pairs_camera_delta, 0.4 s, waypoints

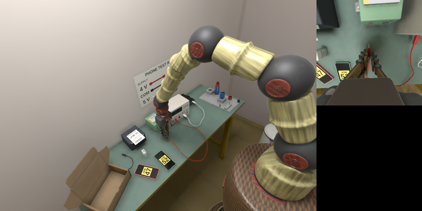R 50 186 1031, 13 76 64, 74 -50 44, 8. Base. Camera 844, -14 -77 -63

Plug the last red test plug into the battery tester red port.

position x=-21 y=-22 z=+31 rotation rx=+0.3 ry=-1.0 rz=-0.4 grip=-8 | base forward=+0 left=+0 turn_left=+0.0
